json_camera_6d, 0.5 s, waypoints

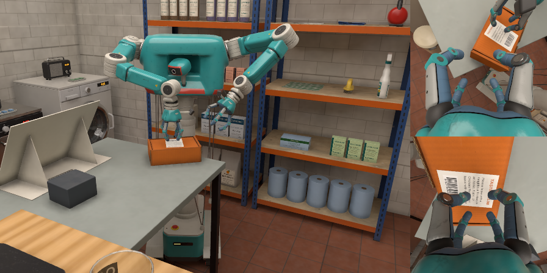R -145 -1 1512, -1 94 34, -53 28 -80, 46, tips 0 -28 123, 31 0 124, 0 31 124, -28 0 122. L 37 -62 1522, -62 78 -6, -78 -62 -5, 70, tips 0 42 123, 42 0 123, 0 -41 123, -42 0 123. Base. Camera 1424, 2 -94 -34
{"right": {"position": [-0.145, -0.001, 1.512], "rotation": [0.850, 0.188, -0.493, -0.527, 0.285, -0.801], "gripper": 0.046, "thumb": [0.000, -0.028, 0.123], "index": [0.031, 0.000, 0.124], "middle": [0.000, 0.031, 0.124], "ring": [-0.028, 0.000, 0.122]}, "left": {"position": [0.037, -0.062, 1.522], "rotation": [0.073, -0.019, -0.997, -0.783, -0.620, -0.046], "gripper": 0.070, "thumb": [0.000, 0.042, 0.123], "index": [0.042, 0.000, 0.123], "middle": [0.000, -0.041, 0.123], "ring": [-0.042, 0.000, 0.123]}, "base": [0.000, 0.000, 0.000]}

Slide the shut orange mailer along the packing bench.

{"right": {"position": [-0.220, -0.055, 1.508], "rotation": [0.850, 0.189, -0.492, -0.527, 0.286, -0.800], "gripper": 0.042, "thumb": [0.000, -0.027, 0.123], "index": [0.028, 0.000, 0.123], "middle": [0.000, 0.028, 0.123], "ring": [-0.028, 0.000, 0.124]}, "left": {"position": [0.009, -0.018, 1.555], "rotation": [-0.145, -0.165, -0.976, -0.671, -0.708, 0.220], "gripper": 0.070, "thumb": [0.000, 0.042, 0.123], "index": [0.042, 0.000, 0.123], "middle": [0.000, -0.042, 0.123], "ring": [-0.042, 0.000, 0.123]}, "base": [0.000, 0.000, -0.001]}
